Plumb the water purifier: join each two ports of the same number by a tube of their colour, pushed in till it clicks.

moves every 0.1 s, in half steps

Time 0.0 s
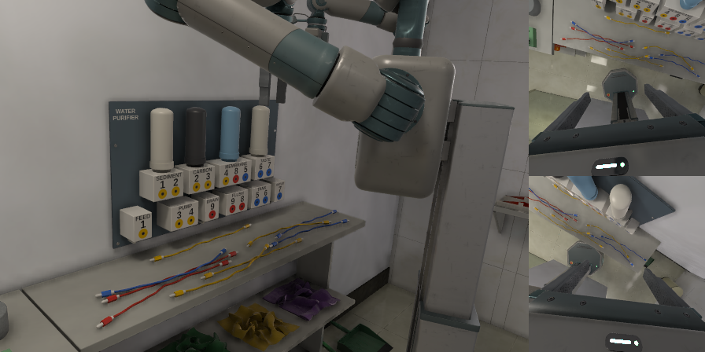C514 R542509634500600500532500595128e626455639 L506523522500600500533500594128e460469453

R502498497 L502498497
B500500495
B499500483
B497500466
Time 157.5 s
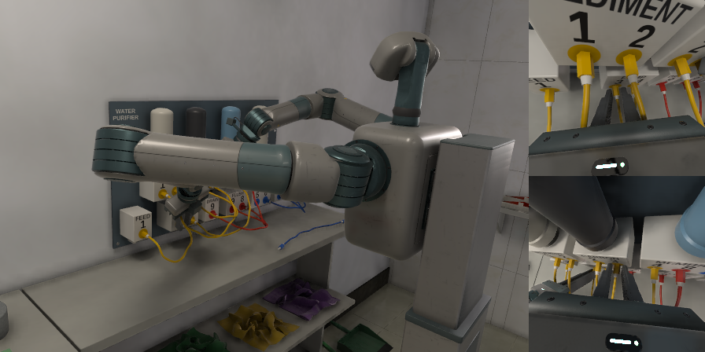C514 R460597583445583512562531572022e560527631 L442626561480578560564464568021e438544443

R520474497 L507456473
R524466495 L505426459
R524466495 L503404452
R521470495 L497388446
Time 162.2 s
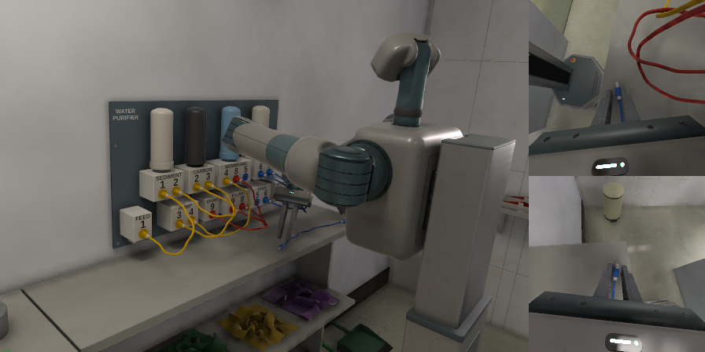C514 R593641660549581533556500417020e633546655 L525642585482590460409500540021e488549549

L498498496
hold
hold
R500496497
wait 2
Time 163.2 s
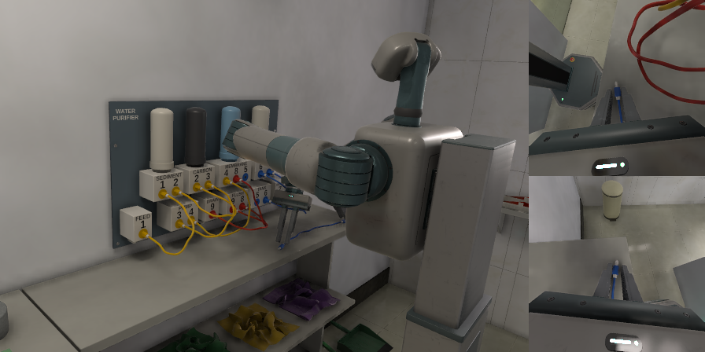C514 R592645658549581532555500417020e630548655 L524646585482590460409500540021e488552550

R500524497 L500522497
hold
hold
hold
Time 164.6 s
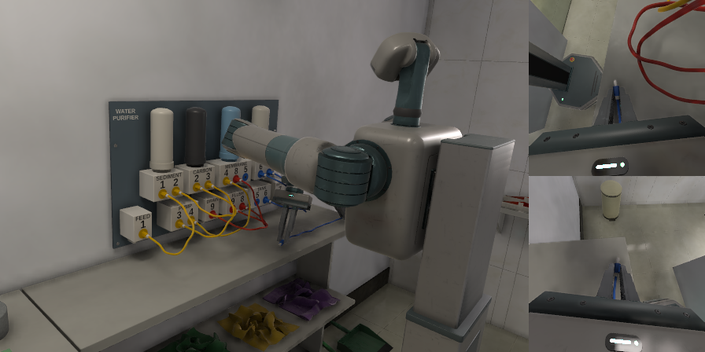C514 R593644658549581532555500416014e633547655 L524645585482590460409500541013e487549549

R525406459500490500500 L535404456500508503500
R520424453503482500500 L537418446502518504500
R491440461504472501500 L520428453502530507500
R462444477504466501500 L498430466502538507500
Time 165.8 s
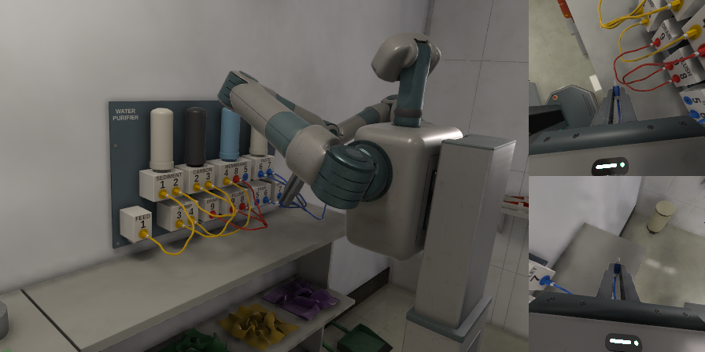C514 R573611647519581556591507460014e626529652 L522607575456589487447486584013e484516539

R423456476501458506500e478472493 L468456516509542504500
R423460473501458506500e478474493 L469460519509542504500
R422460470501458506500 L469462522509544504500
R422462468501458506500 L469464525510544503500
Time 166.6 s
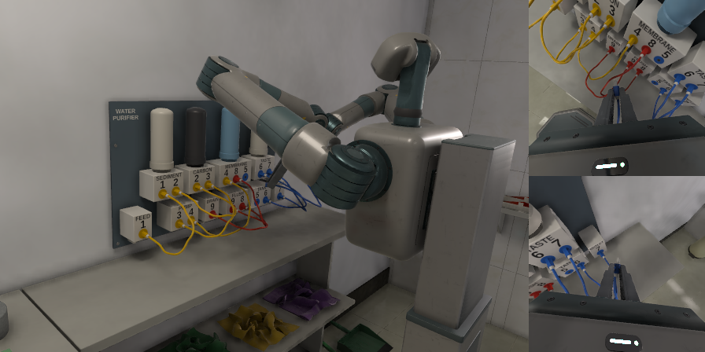C514 R543597636481580557598513514014e618520650 L509593585456587524500474597013e471509524

R425476457498458506500 L468476534511544498500
R425478457498458506500 L468478534511544498500e448510439
R424480454498458506500 L468480534510542497500
R426486453498458506500 L468484536510542497500
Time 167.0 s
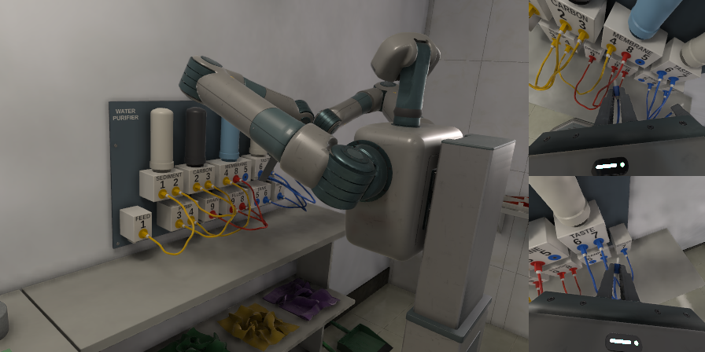C514 R530594629465580549591517538014e616518649 L503590591466585540526468591013e462510513

R427490451498458506500 L468486536511542495500
R428494450496458505500 L468488536511544495500
R428498450496458505500e478508499 L468488536511544495500
R429508451498460503500 L470492535509542494500
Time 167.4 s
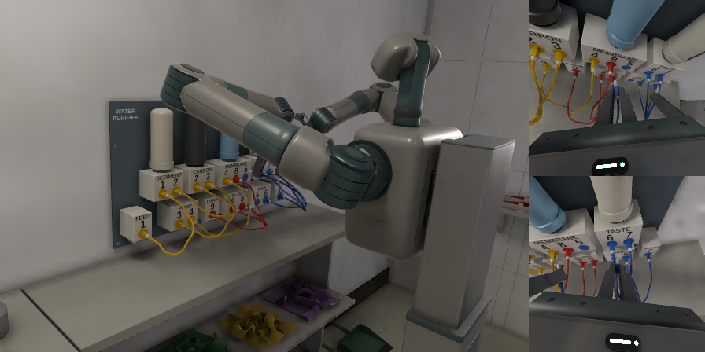C514 R517593621451579536577520560012e612519649 L497588598480583552548462579013e453516503

R440540466500466500500 L476502537508534496500
R453576483504474498500 L484514538505526496500
R472606504508484493500 L496526539
R487616521510494493500e454566508 L506534536500506500500
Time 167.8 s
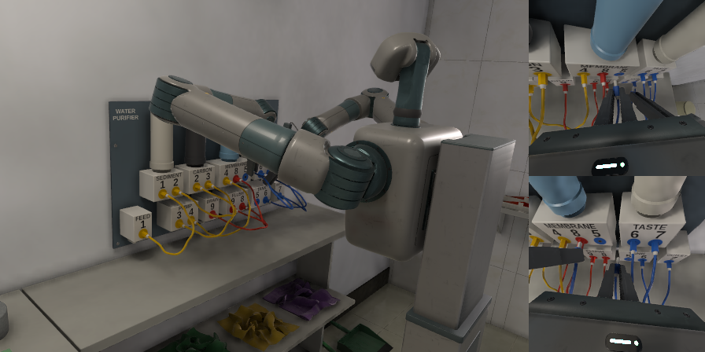C514 R507604617447580529566518573012e605526650 L494590605492582557560458568013e449523499

R499608532512498491500 L510536530496502505500
R506590536512500491500 L512532524495500506500
R506568532509500492500 L511524518495500506500
R505548526506500495500 L508518513494500505500
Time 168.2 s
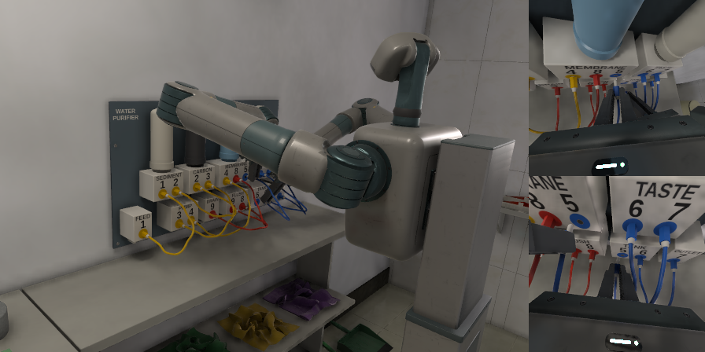C514 R507621623451580534566509574012e600535651 L495596610490583555562462569013e452525506

R504526515
L502504501
R501500498
hold
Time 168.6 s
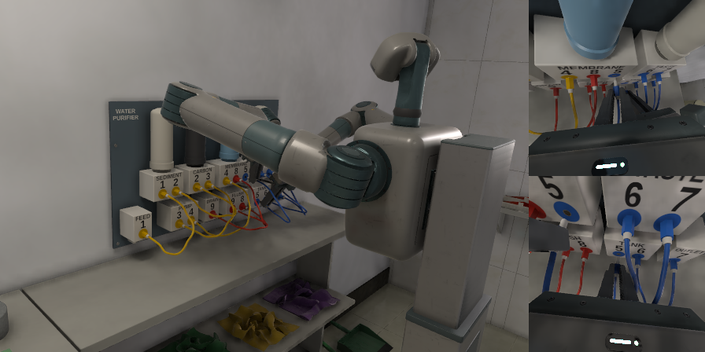C514 R507625625452581535566507575012e600538652 L496598612489584553562464570013e453525509

hold
R497502500496500495500 L497498500505500496500
R494504505491500488500 L495498504509500494500
R490506507488498486500 L491498506510500493500
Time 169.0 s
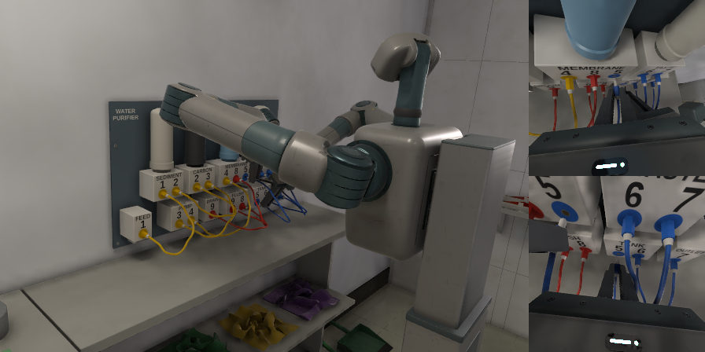C514 R507625626455583533567507574012e599537651 L495598612490583555562462569013e452527508

R489504505488498486500 L491498506510500493500
R493500502492498491500 L495496504509500494500e493510490
L497496500
R498496499
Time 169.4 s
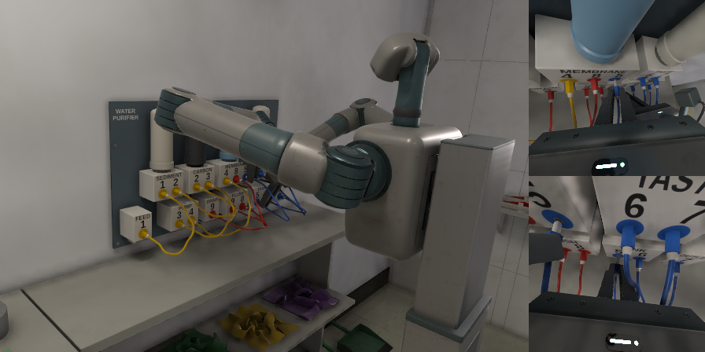C514 R506626627459587528566507574012e599535651 L494598613493580559560456567013e450528505

hold
hold
R494498501 L497500500
R489498505e488496496 L495500504
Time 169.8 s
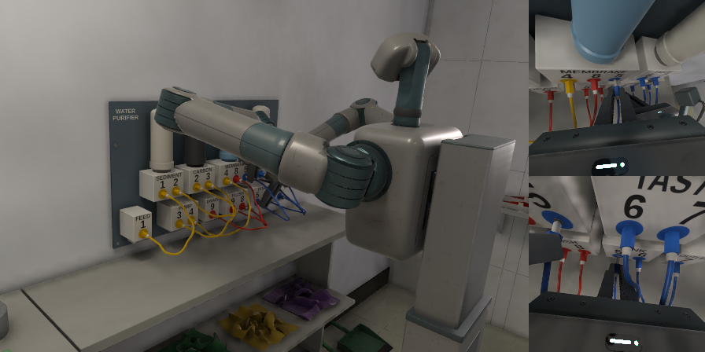C514 R506626627459587528566507575012e598535651 L494597613493580559560456566013e450528505

R487496508e486496495 L490500507
R486496509e488496496 L488500509500498500500
R487496511e494496498 L490500507
R487496511 L490500507
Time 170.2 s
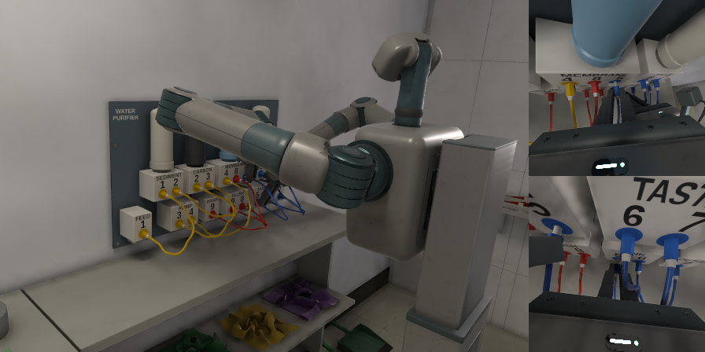C514 R504626628459587528567507574012e598534651 L493598614493581559560456567013e451529505

R490496507 L490500507502500501500
R490494507502500501500 L490500507
R487490508 L488500509
R486490509503500502500 L488500509
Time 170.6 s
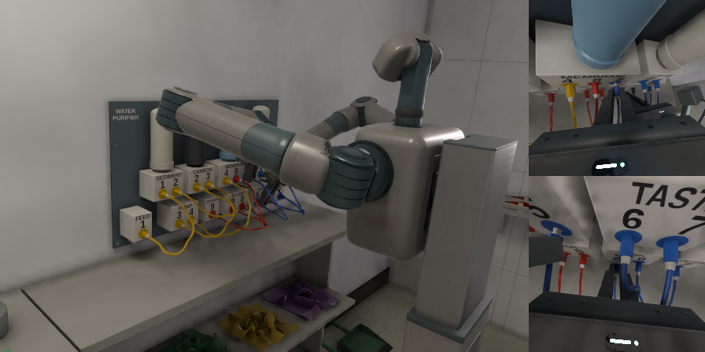C514 R504626628460587527566507574012e598534650 L492598615493581559560457567013e451529505

R485490511 L490500507
R483492513 L490500507
R482492514 L488500509503498502500
hold
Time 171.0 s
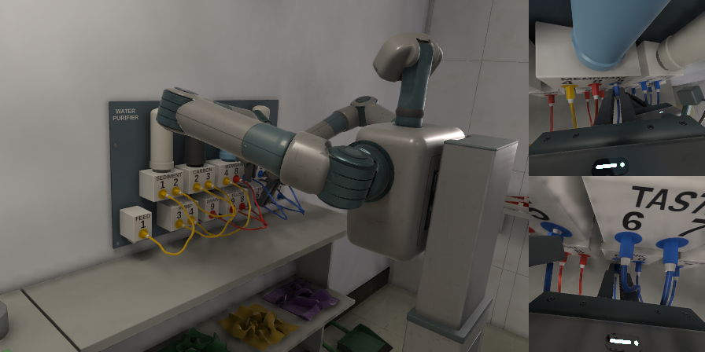C514 R504626628461588527566507574012e597533650 L492598615493581559560457567013e451529506

hold
hold
R485492511500500500500 L490500507
R486490509496500495500
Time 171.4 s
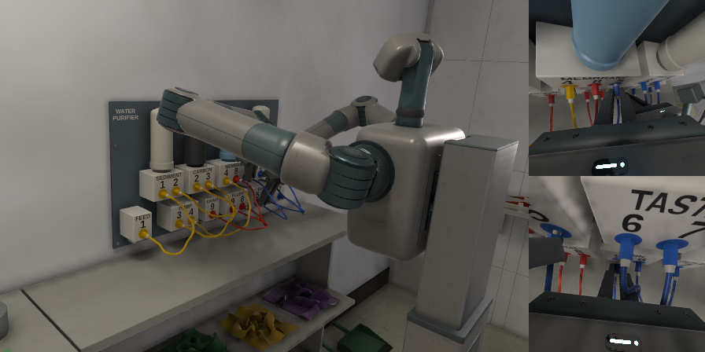C514 R504625628462589525567507574012e597533650 L492598615492580559560457567013e451529506

R486490509496500495500
R483492513
hold
R481494516
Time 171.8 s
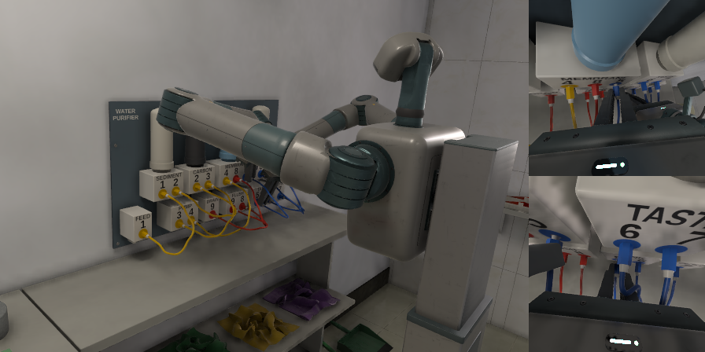C514 R504625628464590523567508574012e597532650 L492598615492580559560457567013e450529506

hold
hold
R483496513504500501500
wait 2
R491498506503500500510
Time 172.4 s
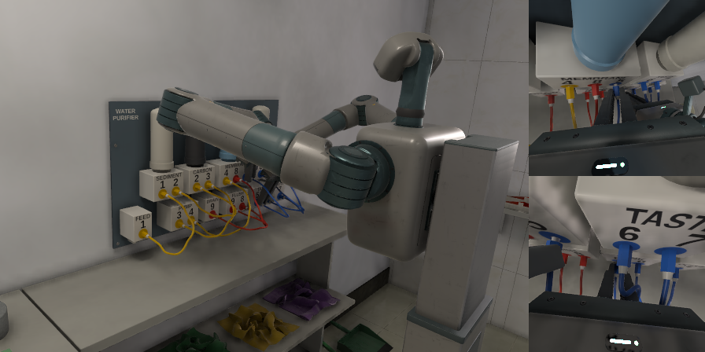C514 R504625629463590523567508574013e597532650 L492598615492580559560457567013e451529506

R496498499500500500507
R503502492500500500500
R502500494503500502500
R502500497509500504500
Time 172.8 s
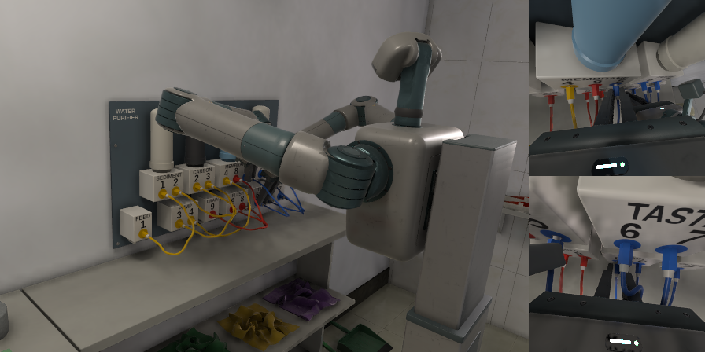C514 R503625628462589525567508574019e597533650 L492598615493580559560456567013e450529506

R501502498513500509500
R501502498517500515500
R501502498520502517500
R503502500515502513500
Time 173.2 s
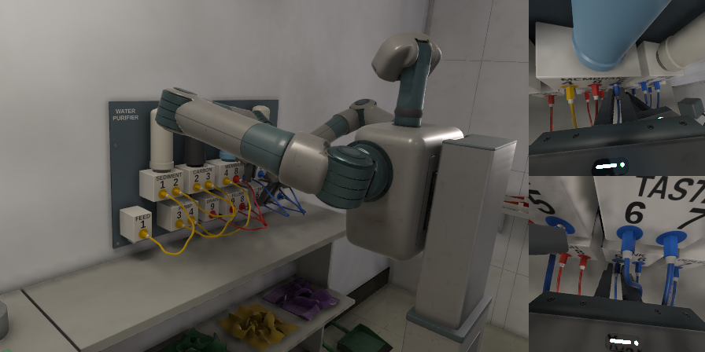C514 R504625628454582534567506574019e597536651 L492598615493580559560456567013e450529506

hold
R501500498
hold
hold
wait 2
